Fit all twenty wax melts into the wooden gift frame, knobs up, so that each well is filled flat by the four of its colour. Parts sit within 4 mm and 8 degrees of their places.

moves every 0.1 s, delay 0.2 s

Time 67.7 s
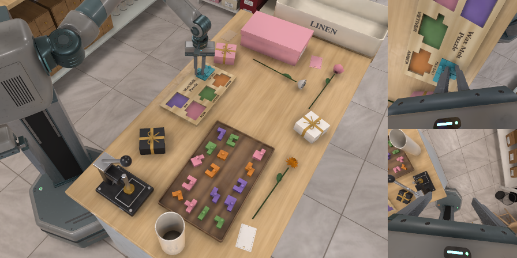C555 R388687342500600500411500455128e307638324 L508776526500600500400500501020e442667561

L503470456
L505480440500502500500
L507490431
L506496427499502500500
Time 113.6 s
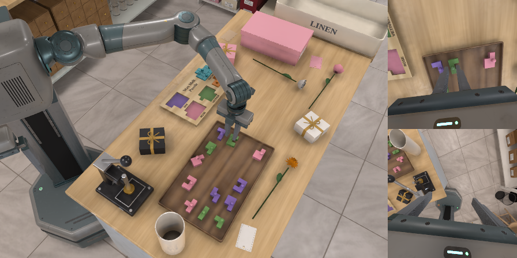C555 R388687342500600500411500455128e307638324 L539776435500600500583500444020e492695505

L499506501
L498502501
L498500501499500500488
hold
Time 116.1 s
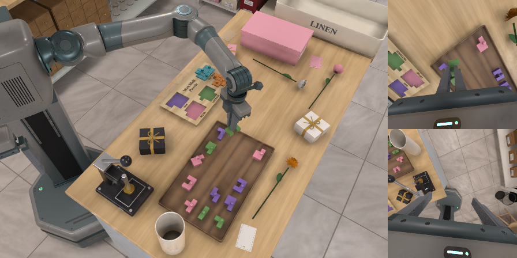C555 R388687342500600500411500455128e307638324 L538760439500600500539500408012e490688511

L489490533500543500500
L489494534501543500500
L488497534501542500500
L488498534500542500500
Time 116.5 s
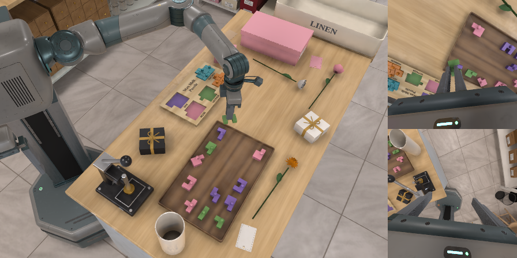C555 R388687342500600500411500455128e307638324 L535755448500600500493500400012e485680520

L488498535500542501500e485483521
L489498535500542501500
L489498535500542500500
L489499535500543500500
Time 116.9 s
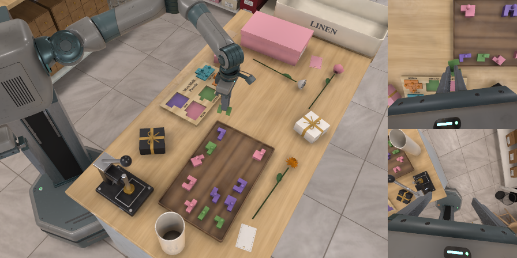C555 R388687342500600500411500455128e307638324 L532755459500600500449500414012e480673528

L489498535500543500500
L489498534500542500500
L488499535501542500500
L489501535501542500500
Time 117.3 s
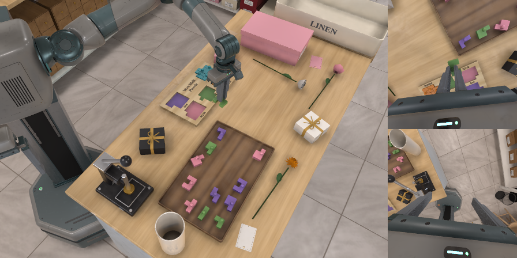C555 R388687342500600500411500455128e307638324 L528755470500600500415500447012e473668535

L489504534500543500500e483495518
L489507533500542500500e484498517
L490513530500542500500
L491517527500541500500
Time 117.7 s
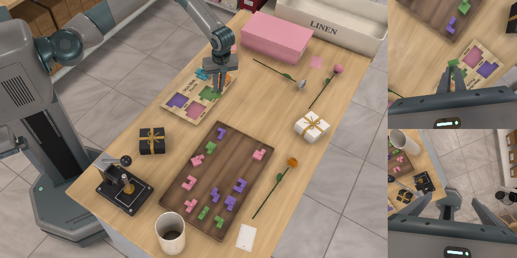C555 R388687342500600500411500455128e307638324 L525756481500600500400500491012e467665541

L493521520500538500500
L494522515500535500500
L496522509501531500500
L497520506500527500500
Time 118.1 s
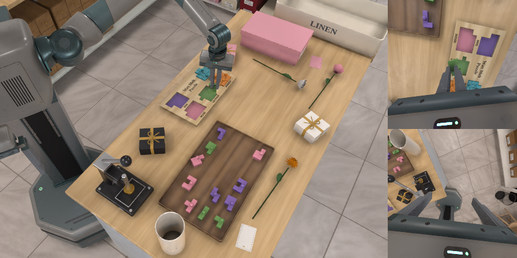C555 R388687342500600500411500455128e307638324 L523762489500600500406500535012e464665544

L498518503500520500500
L498516502500514500500
L498513501
L499510501
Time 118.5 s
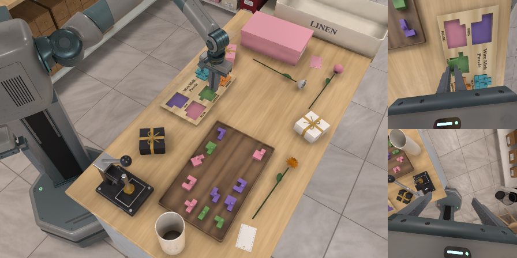C555 R388687342500600500411500455128e307638324 L523769491500600500420500560012e465667544

hold
hold
hold
hold
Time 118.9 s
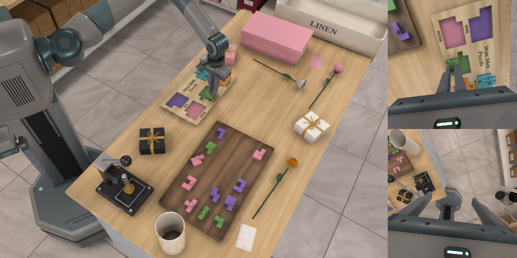C555 R388687342500600500411500455128e307638324 L523772491500600500423500564012e466667543

L498499501499501499500
L498499501498503498500
L497499502497504497500
L497501502
L498503502
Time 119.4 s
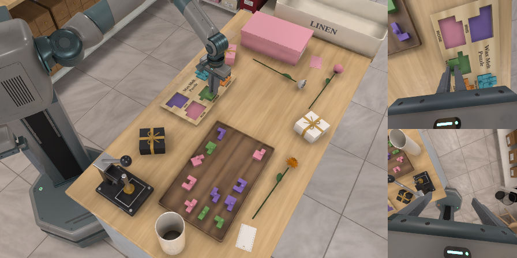C555 R388687342500600500411500455128e307638324 L522772491501600499424501565012e465667544

L499505500499501499500
L499506500
L499507500
L499506500
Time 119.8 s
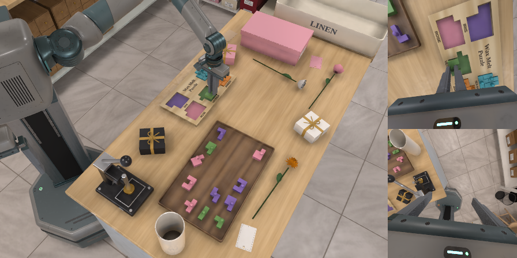C555 R388687342500600500411500455128e307638324 L522774492502600497425504566012e464667545

L498506501
L498506501
L498507501
L499506501
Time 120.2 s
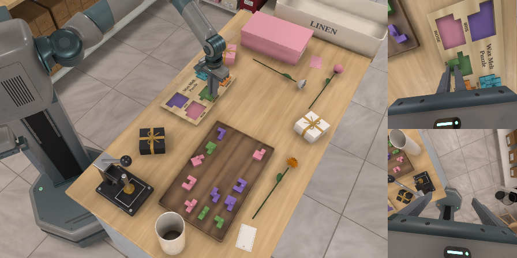C555 R388687342500600500411500455128e307638324 L522776492503600497426504567012e465668544

L499505500
L499503500
hold
hold
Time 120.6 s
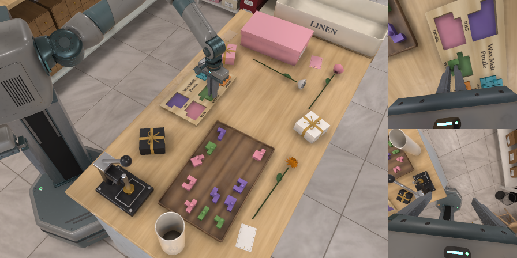C555 R388687342500600500411500455128e307638324 L522778492503600497425504567012e466668544

hold
L498501500500500500510
L498501500500500500508
L499499500
L499492500501500501500
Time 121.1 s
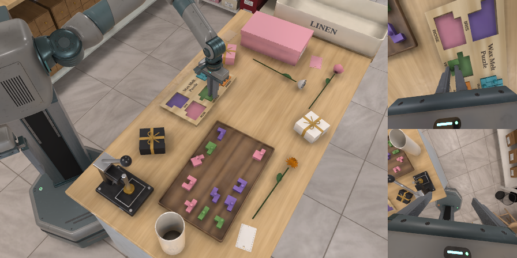C555 R388687342500600500411500455128e307638324 L522779492502600497425504567022e466668544

L498484500503500502500
L498473493
L498466483502501502504
L497468465501502501500
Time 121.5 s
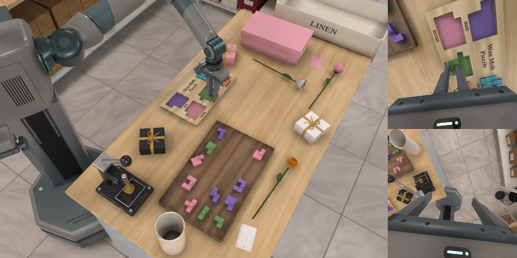C555 R388687342500600500411500455128e307638324 L522776492501600499425501567020e466668543

L496475448500503500500
L496485435500503500500
L496492429500503500500
L495497427500503500500
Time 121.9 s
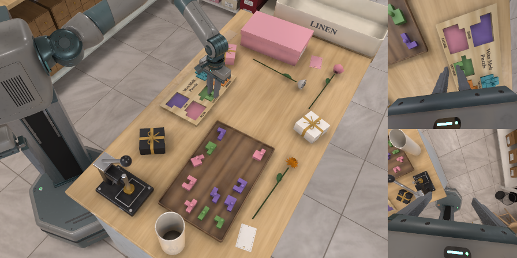C555 R388687342500600500411500455128e307638324 L522767480500600500427500568024e471669539

L495498426500503500500
L495499426500503500500
L495499427499503500500
L495500431
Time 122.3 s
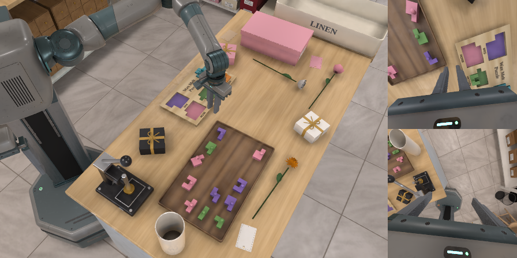C555 R388687342500600500411500455128e307638324 L521766456500600501429499571024e482678526

L495501437499502499500
L495505445500502499500
L496509454500502500500
L497514466500502500500
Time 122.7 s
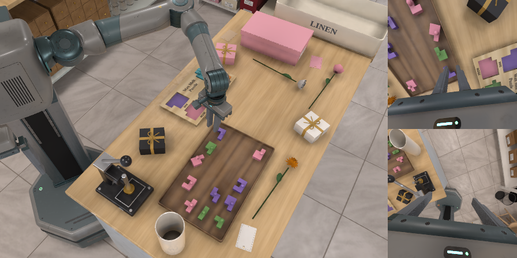C555 R388687342500600500411500455128e307638324 L520767435500600500431500572024e490689512

L498517479
L498516490
L498513496
hold
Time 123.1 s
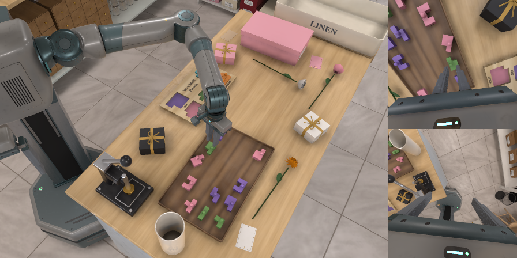C555 R388687342500600500411500455128e307638324 L519771424500600501433499574024e493695504

hold
hold
hold
L499500500
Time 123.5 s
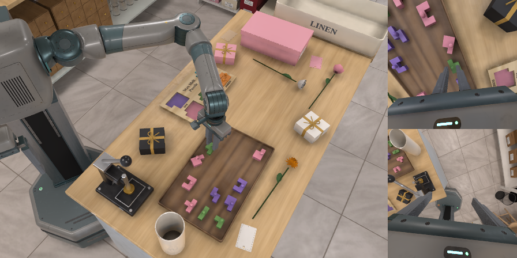C555 R388687342500600500411500455128e307638324 L519774423500600500433500574024e493695503

L499504501
L498509501500500500496
L498512501
L498512500
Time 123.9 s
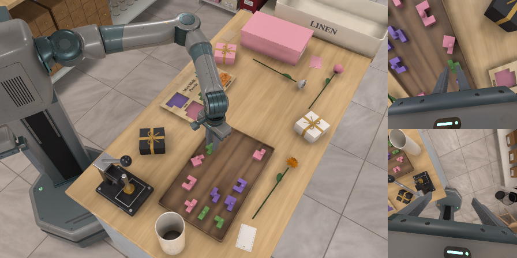C555 R388687342500600500411500455128e307638324 L519776423500600500433499574020e493696503

L499509500
L499506500
hold
L498500501499500499488
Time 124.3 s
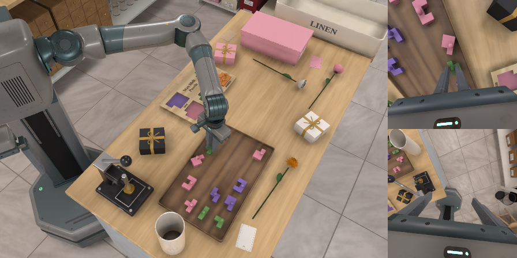C555 R388687342500600500411500455128e307638324 L519779423500600501433499574020e493697503

hold
hold
L499499501500500500500
L499499501500500500495
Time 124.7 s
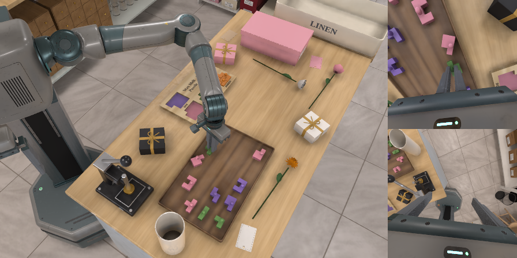C555 R388687342500600500411500455128e307638324 L519779423500600500433500574012e493696503

hold
hold
L499493500
L499486500
L499473500500497500500
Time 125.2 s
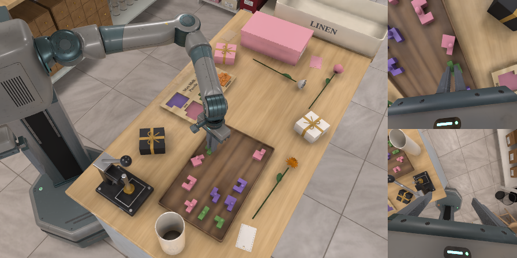C555 R388687342500600500411500455128e307638324 L519779423500600500433500574012e493696503

L498462502500493500500
L498450510500485500500
L499445520500478500500
L499450536500472500500
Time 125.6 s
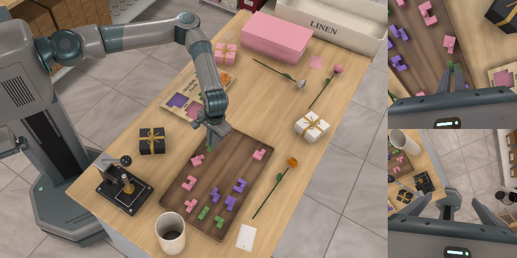C555 R388687342500600500411500455128e307638324 L519769424500600500428500569012e492694505

L499461551500469500500
L499476562500468501500
L499488569500468501500
L499495571500468501500e468465549
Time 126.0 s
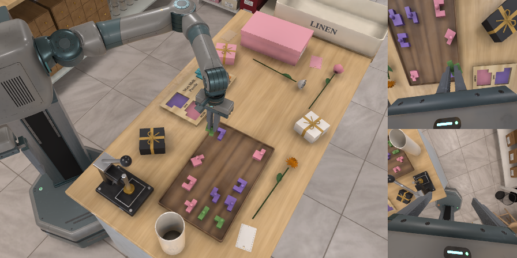C555 R388687342500600500411500455128e307638324 L519756438501600500409501542012e487684517

L499497572501468500500
L499498572501468500500
L499498572500468500500
L500498572500468500500
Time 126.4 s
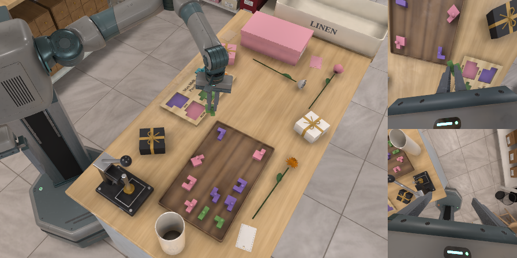C555 R388687342500600500411500455128e307638324 L519755460500600500400500508012e476672533

L500498572500468500500e464478533
L499500571500469500500
L499504569500470500500
L499512562501472500500
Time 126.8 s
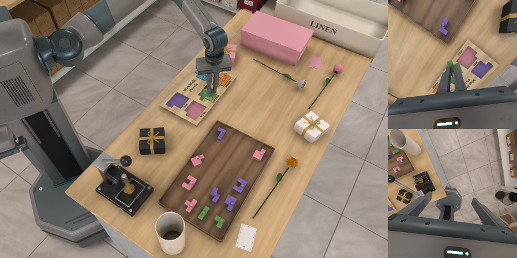C555 R388687342500600500411500455128e307638324 L520755483500600500404500473012e464664544

L499521551501474500500
L499528537501477500500
L499532524501480499500
L499530513500485499500
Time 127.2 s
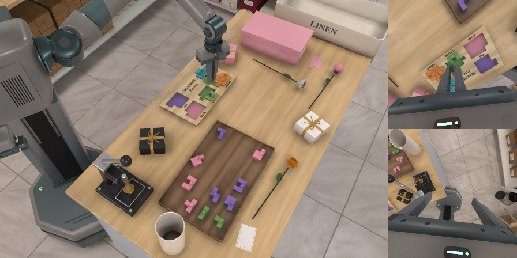C555 R388687342500600500411500455128e307638324 L520761501499600500416499445012e457661549

L499526506500489499500
L499519503
L498513502
L498507501
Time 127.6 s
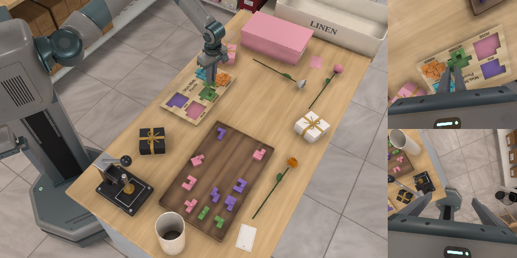C555 R388687342500600500411500455128e307638324 L520770504500600500425500434012e459663549

hold
hold
hold
hold
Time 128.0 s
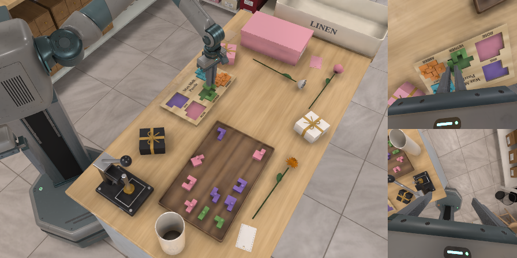C555 R388687342500600500411500455128e307638324 L520772504500600500425500433012e459663548

L499500500
L499502500
L499504500
L499506500
L499506501
L498507501
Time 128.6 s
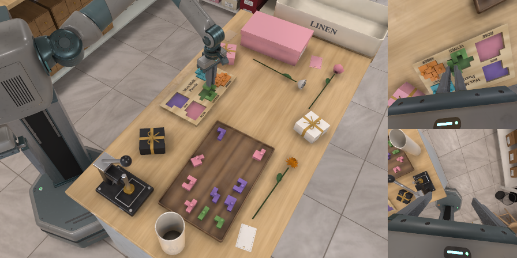C555 R388687342500600500411500455128e307638324 L520773504500600500425500433012e460664548

L498506501
L499506501
L499506500
L499506500
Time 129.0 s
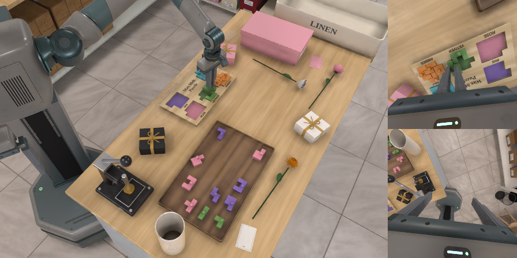C555 R388687342500600500411500455128e307638324 L520776504500600500425500433012e461664547

L499506500
L499505501
L499505500
hold
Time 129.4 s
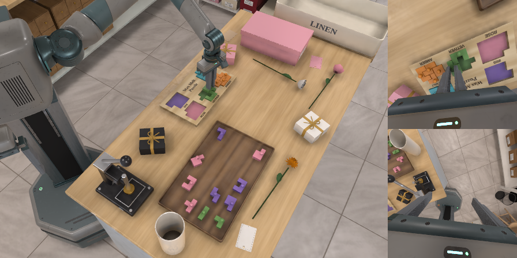C555 R388687342500600500411500455128e307638324 L520778504500600500425500433012e461665547

L499500500
hold
hold
hold
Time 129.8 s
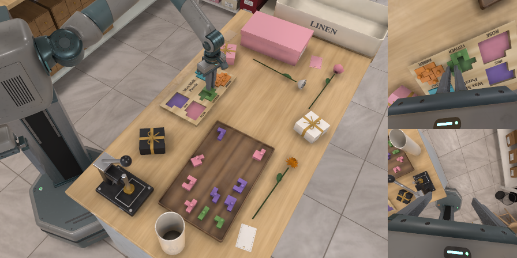C555 R388687342500600500411500455128e307638324 L520779504500600500425500433012e462665547

L499499500500500500510
L499499500500500500508
hold
hold
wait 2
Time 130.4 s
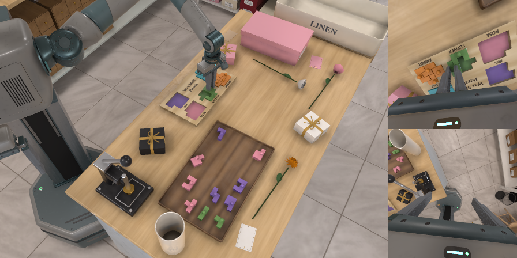C555 R388687342500600500411500455128e307638324 L520779504500600500425500433020e462665547

hold
L499492501
L499484500
L499473493
L499465483500501500505
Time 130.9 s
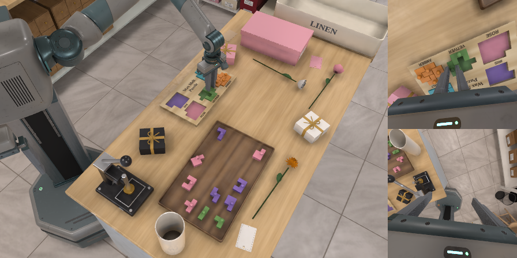C555 R388687342500600500411500455128e307638324 L520778504500600500425500433020e461665547

L500467465
L500474447
L501485434
L501493428
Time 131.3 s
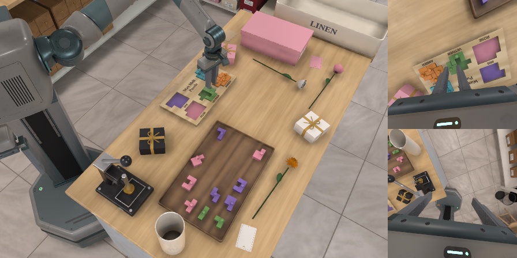C555 R388687342500600500411500455128e307638324 L520768497500600500425500434025e462663545

L501497426500501500500
L501498425
L501499425
L501499425
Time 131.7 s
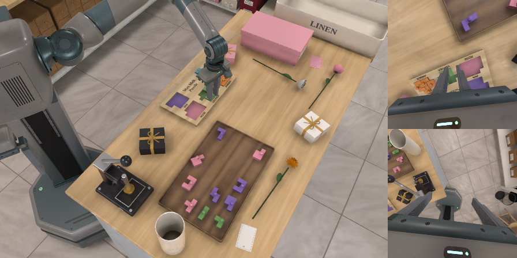C555 R388687342500600500411500455128e307638324 L521766474500600501424500434025e473669535

L501499425
L501499425499501500500
L500499424
L501499425
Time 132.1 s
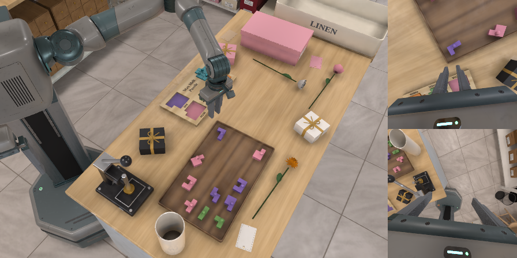C555 R388687342500600500411500455128e307638324 L522766450500600501424500435025e485680521

L500499425
L501498425500501499500
L501498425
L501498424
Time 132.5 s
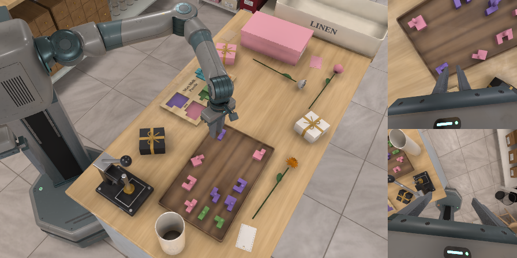C555 R388687342500600500411500455128e307638324 L523766426499600500424500435025e493695503

L500499424
L500499425
L501499425500501499500
L501498425
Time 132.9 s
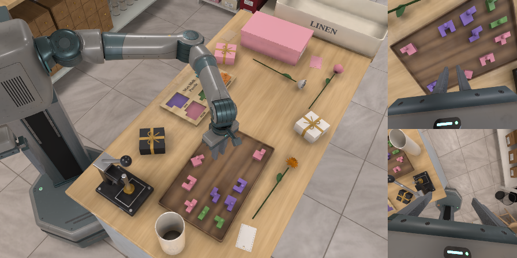C555 R388687342500600500411500455128e307638324 L524766401500600500423500436025e497706479

L501498425
L501498426499501499500
L500499431
L500501436
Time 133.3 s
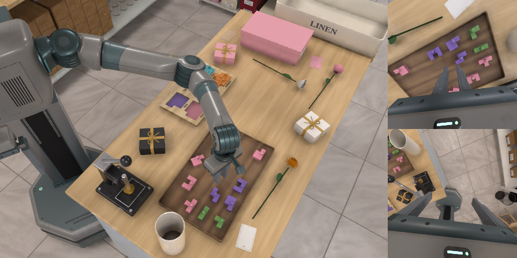C555 R388687342500600500411500455128e307638324 L525766377499600501423500437025e495711453

L500504444
L501509453500501499500
L501514466
L500517479
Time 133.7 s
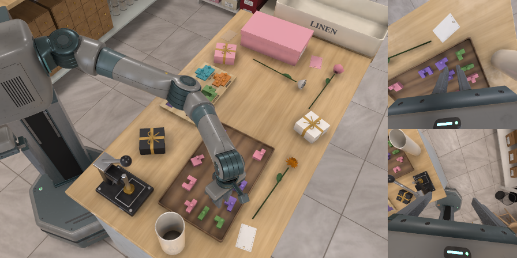C555 R388687342500600500411500455128e307637324 L525767357499600500422499437025e489710432

L500516490
L499513497
L499508499
hold
